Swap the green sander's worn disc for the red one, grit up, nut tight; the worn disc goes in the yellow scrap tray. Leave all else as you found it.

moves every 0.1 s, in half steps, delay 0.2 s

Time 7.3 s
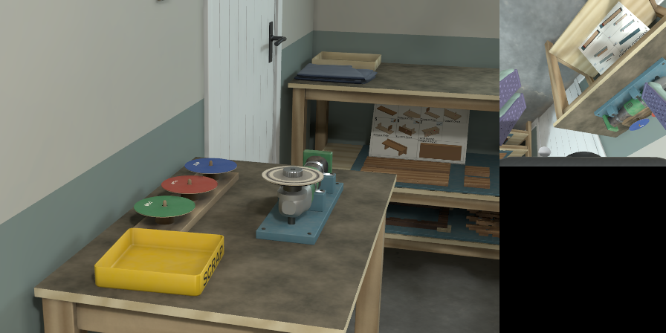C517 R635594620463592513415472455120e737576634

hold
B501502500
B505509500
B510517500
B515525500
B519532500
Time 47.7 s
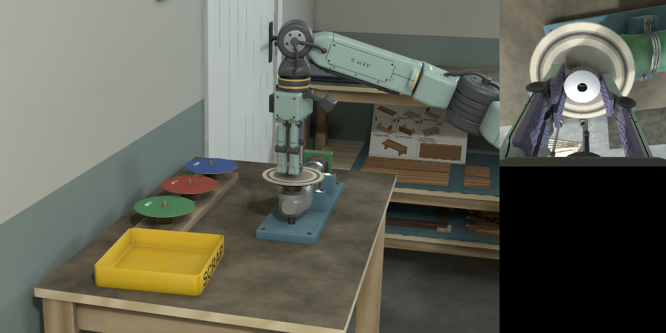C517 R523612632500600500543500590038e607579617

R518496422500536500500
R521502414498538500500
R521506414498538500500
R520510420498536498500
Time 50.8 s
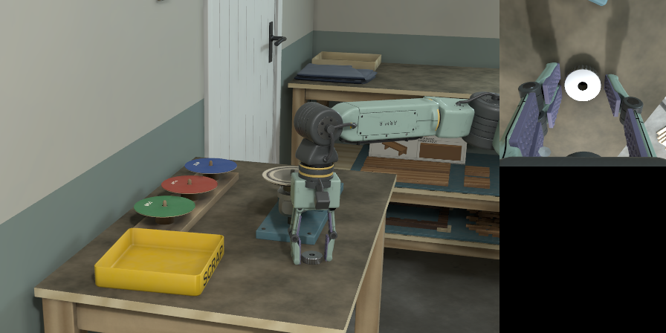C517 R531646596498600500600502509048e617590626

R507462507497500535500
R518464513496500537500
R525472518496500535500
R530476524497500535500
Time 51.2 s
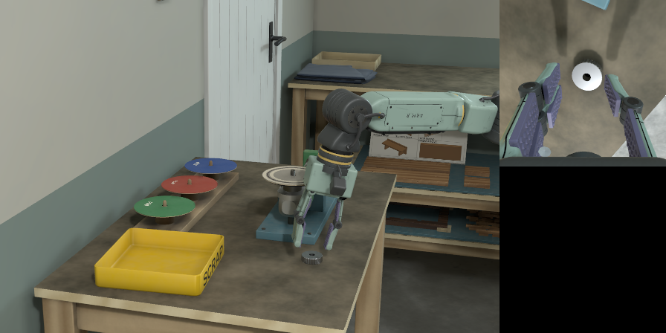C517 R533637597473596498596528508048e633591631

R532478523497500535500
R536478525496500537500
R537480527496500537500
R533480527496500535500
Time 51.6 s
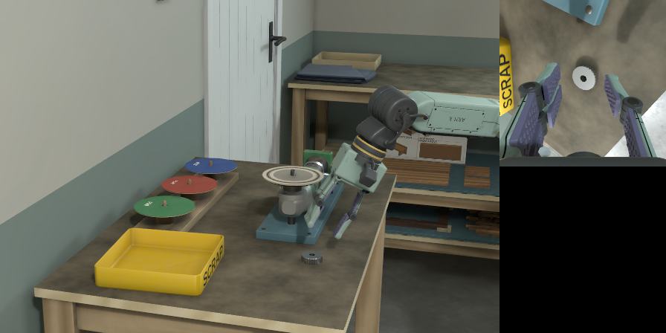C517 R539633602451587496587549508048e649596634

R528482526497498535500
R527482530498500537500
R523482533496500537500
R518484536496500535500
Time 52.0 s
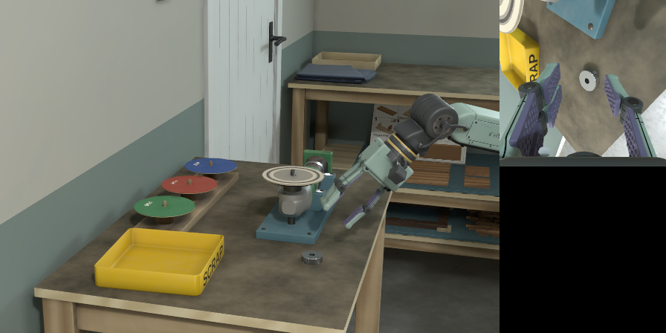C517 R546628608427568494568573506048e675613632

R514486538497500535500
R510488539497500535500
R507488543496500537500
R503490546496500535500
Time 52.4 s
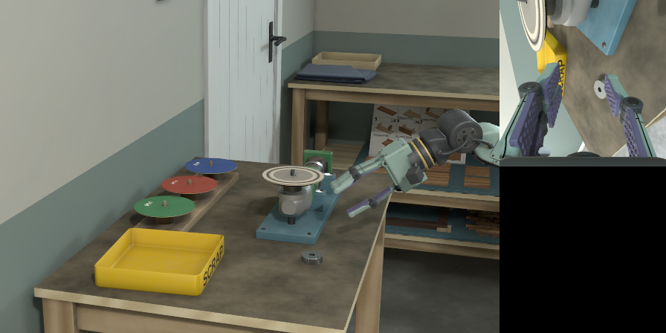C517 R549625615414550493550587505048e685626627

R501492546497500535500
R499492547497500535500
R496492549498500537500
R488492549498500537500
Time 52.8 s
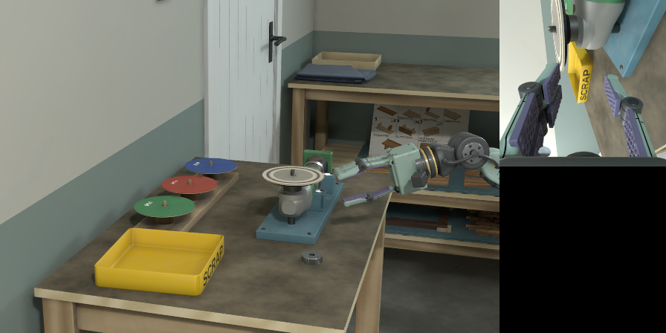C517 R550623626403522492522598502048e690648616

R478494538497500531500
R465496520499500516500
R462498506499502508500
R470500501
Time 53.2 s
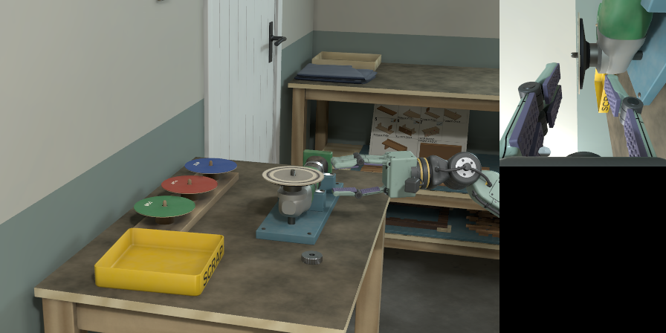C517 R546621634400501491501600500048e682661611

R482500499
R492500499
hold
hold
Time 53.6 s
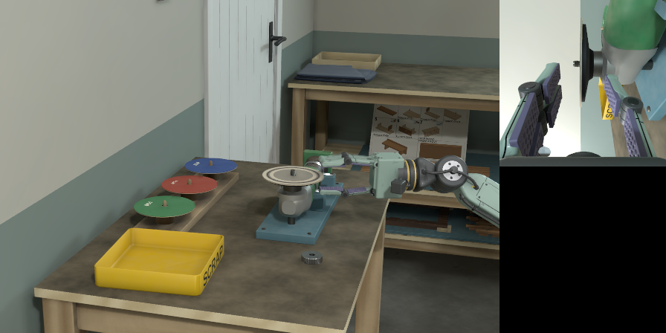C517 R541621634400500492500600500048e679660612

R500500500500500500460
R500500500500500500460
R500500500500500500460
R500500500500500500460
R500500500500500500463
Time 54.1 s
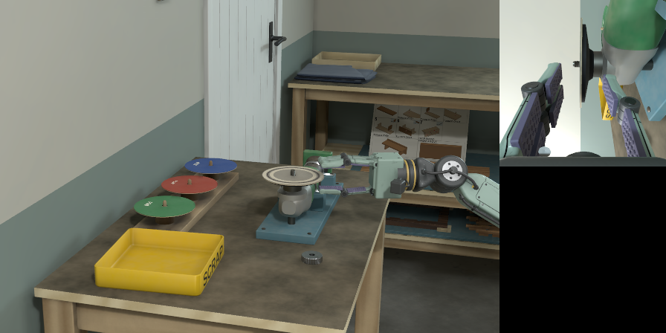C517 R541621634400500492500600500037e679660612

hold
hold
hold
hold
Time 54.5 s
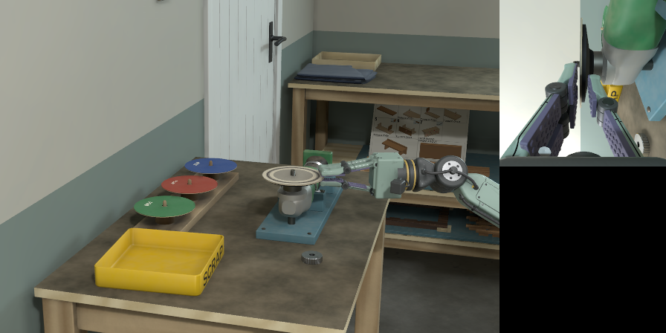C517 R541621634400500492500600500006e679660612

hold
hold
hold
hold
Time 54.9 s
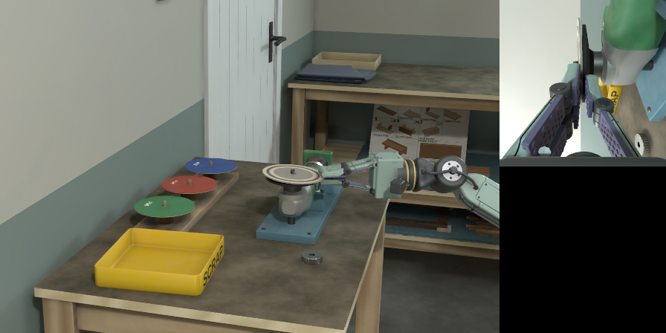C517 R541621634400500492500600500005e679660612

hold
hold
hold
hold
hold
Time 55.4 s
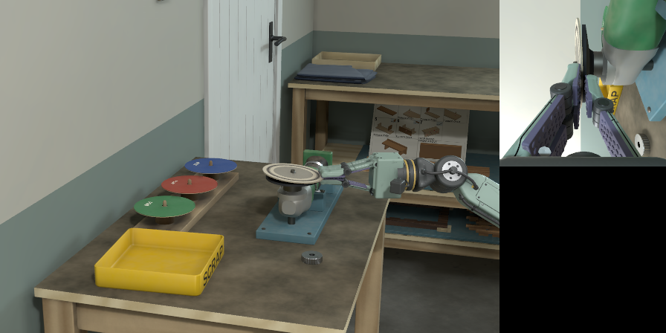C517 R541621634400500492500600500004e679660612

hold
hold
hold
hold
R500500500
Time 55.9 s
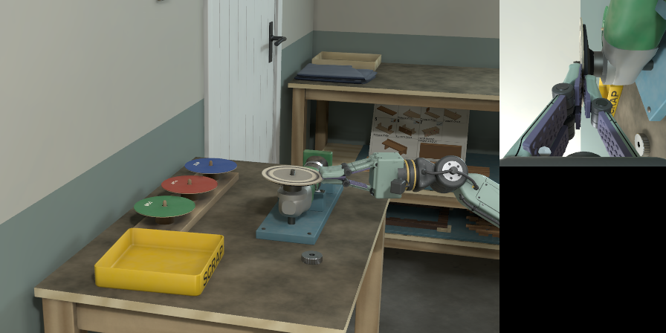C517 R541621634400500492500600500001e679660612

R500490500
R498478498500498498500
R489462492
R475452482501496496500
R445452460503492491500
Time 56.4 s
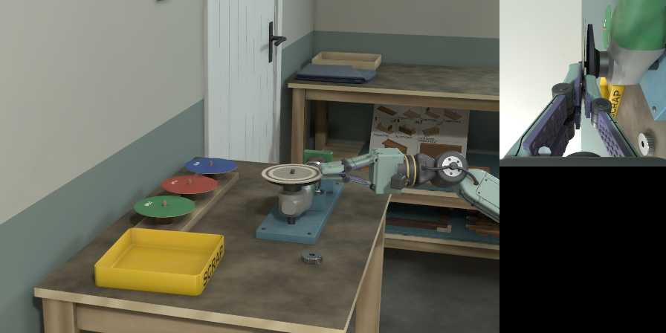C517 R541617634400501492501600500002e679657615

R413460439502488488500
R409466440502490486500
R416466443504490485500
R414474441504490485500
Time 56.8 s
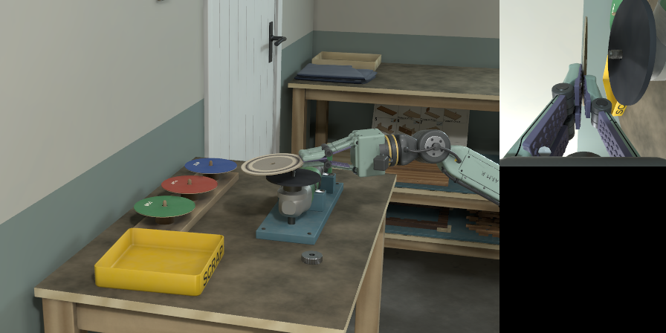C517 R528609625401509486509600502001e672645624

R411482437503490483500
R411494439503490483500
R411504439503490483500
R409518438503490483500
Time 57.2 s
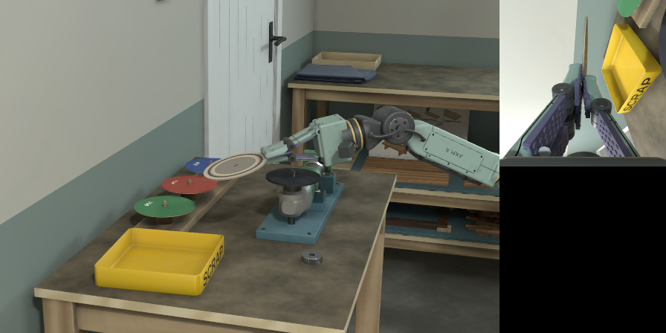C517 R510604612405521478520598506001e653629632

R411530439505490483500
R416538443506490485500
R418546442506490485500
R418550444506490485500
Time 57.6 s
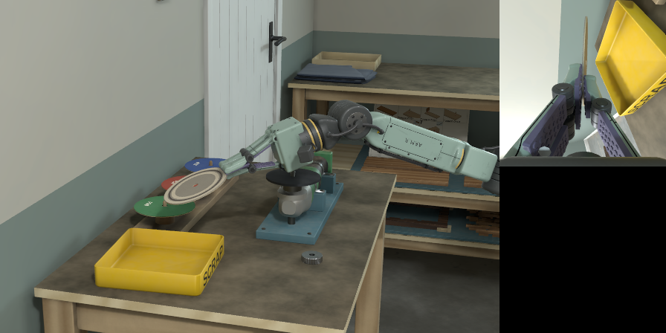C517 R489610598411535471533594512001e627618631

R420550446506492485500
R436540458504494487500
R454528469503496491500
R477514485503498495500
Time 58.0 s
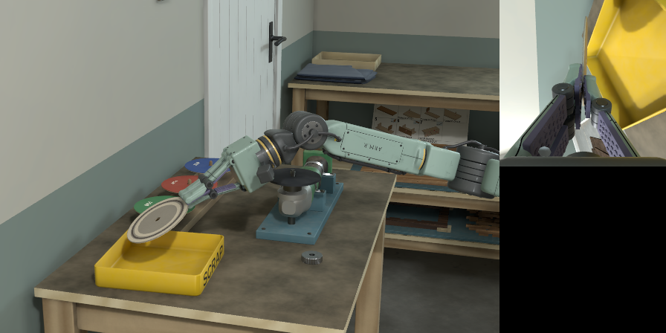C517 R472620587418545466542589517001e609615623

R493506495
hold
hold
R500520500
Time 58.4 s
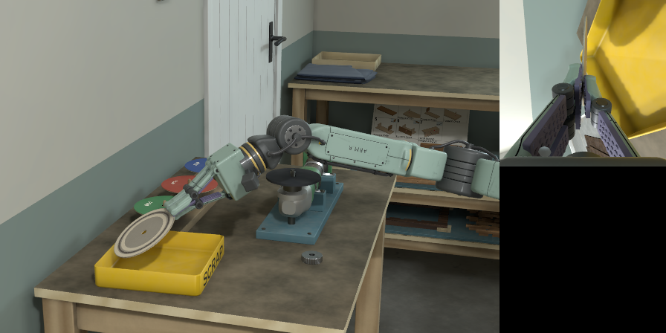C517 R470621585419548466544588519001e606614621

R500538500
R500550500
R500550500498500500500
R500538500
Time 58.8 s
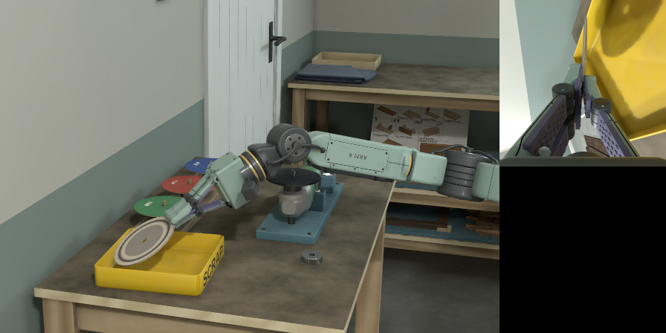C517 R470628585419548466544588519001e606618621

R500526500
R500512500
hold
hold
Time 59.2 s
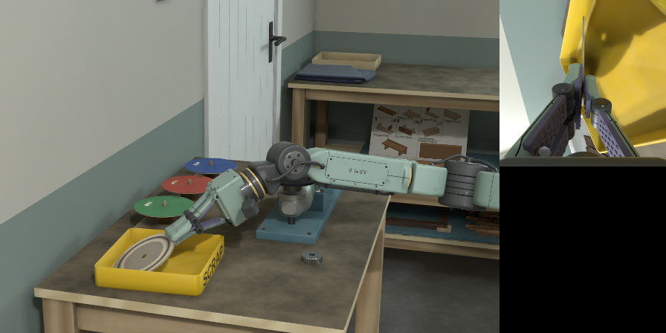C517 R470634585419547466543588518001e607621621

hold
R500506502503500493518
R502516502508500485500
R502526500512500474500
R504528501513500470500
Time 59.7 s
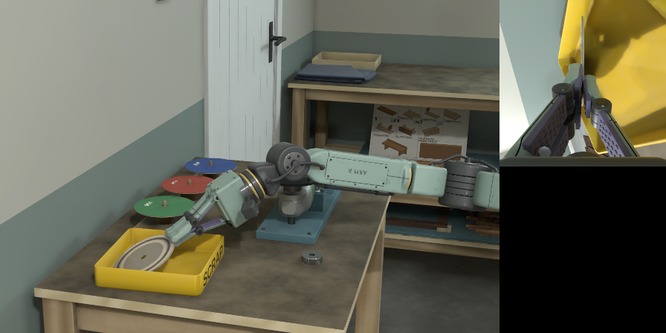C517 R470635585420550467546587519007e606619621

R513510506508500476500
R520486513504500487500
R525454530501504496500
R525426545500506502500
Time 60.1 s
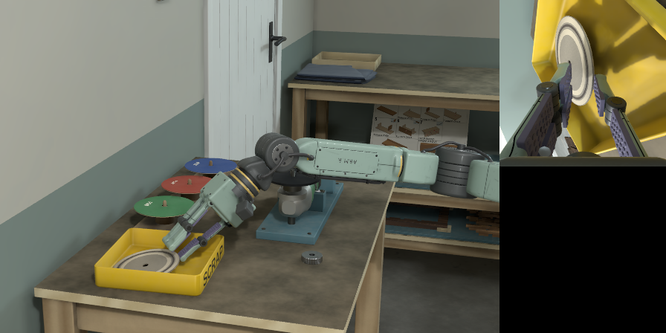C517 R471639586430566471560576525024e603612620

R526420559501508504500
R525432569498508502500
R524452585499510504500
R523474595499510504500
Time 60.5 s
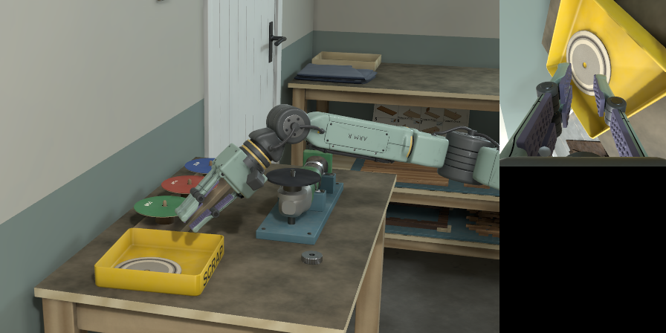C517 R477624596428565474561576523024e609605624

R520492602499510504500
R519502604499508504500
R519506604499508504500
R521506604499508504500
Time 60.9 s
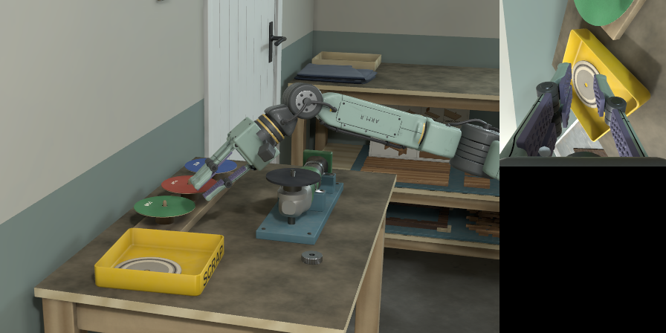C517 R482619617425562479560578517024e615606627

R521506606499510504500
R521508604499510504500
R521512604501510504500
R520514600501508504500
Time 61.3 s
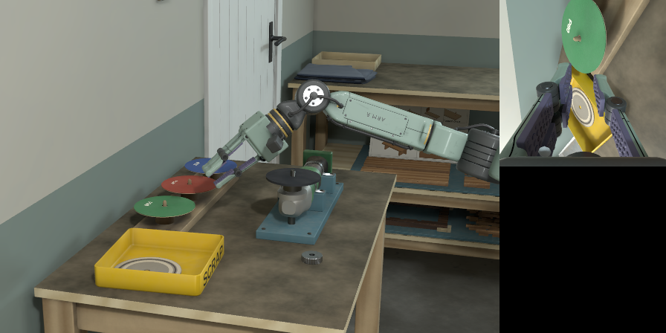C517 R486620639422560483558580513024e619609628

R520524600499510504500
R519534590499510504500
R516536572501508504500
R512528551
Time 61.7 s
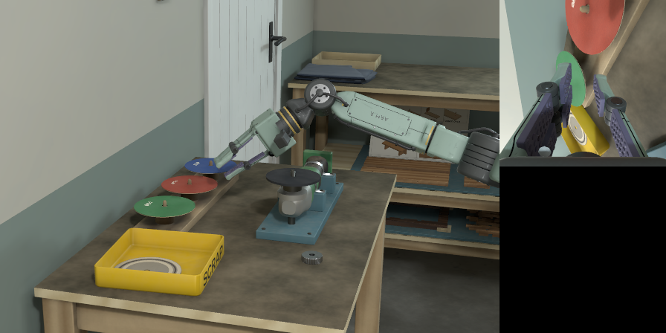C517 R491625661419557487557582508024e618611628

R506518527500504502500
hold
R500500502
hold
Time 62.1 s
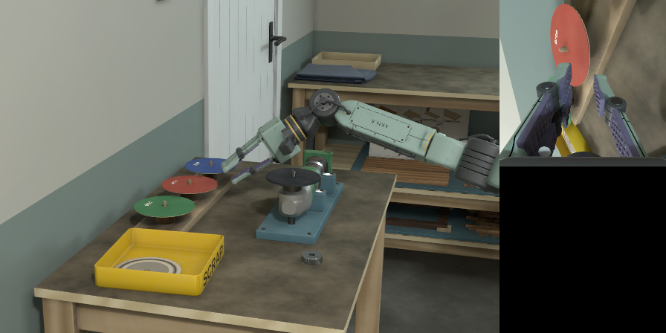C517 R493630670418556489555583507024e617613628

R498500500
R490508504
R483516509
R474524514
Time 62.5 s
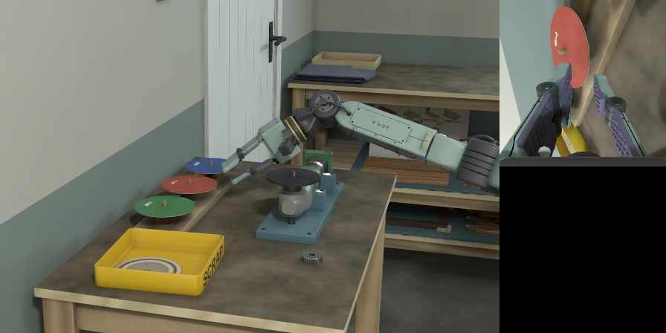C517 R493630670418556490555583507024e617613627

R468526515
R467516507
R472502500501500504500
R484490499500500512500
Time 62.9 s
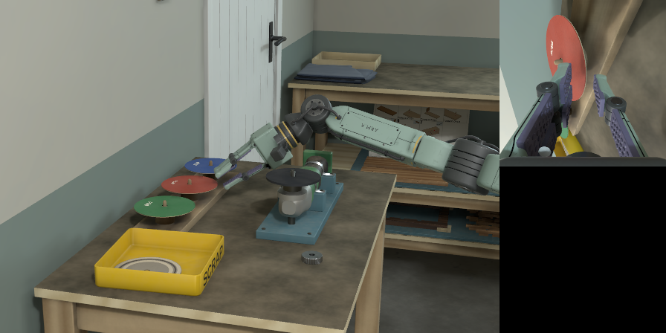C517 R487635673418556490555583507024e606611622

R496486501499502518500
R502482502498502523500
R504480501498500523500
R504484499497500519500
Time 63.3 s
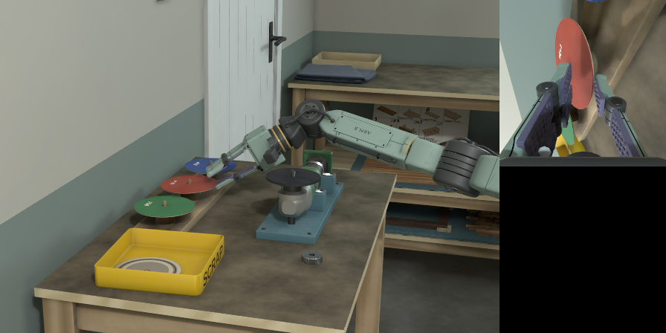C517 R484633673413548490547588506024e609616623

R502490500498500514500
R500494500
R500498500
hold
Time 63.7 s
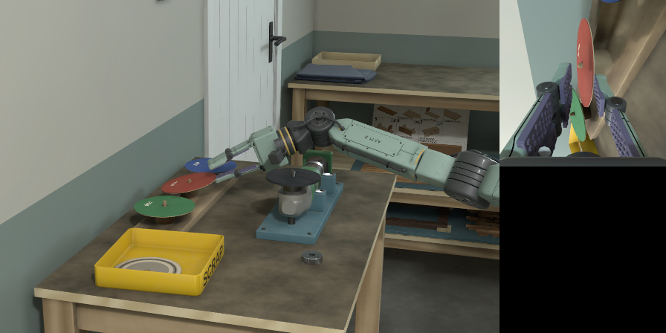C517 R485630673407536489536593505024e612620624

hold
hold
R500500500500500500476
hold
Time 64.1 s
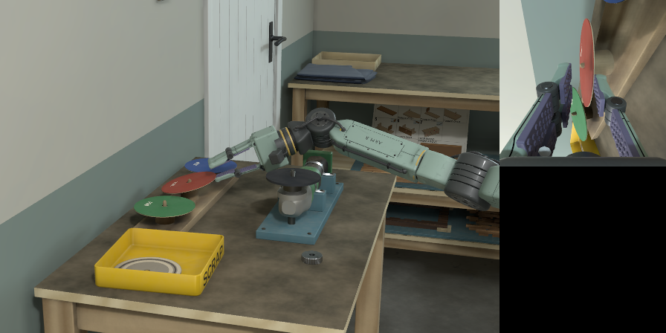C517 R485629673407536489536593505024e612620624

hold
hold
hold
hold
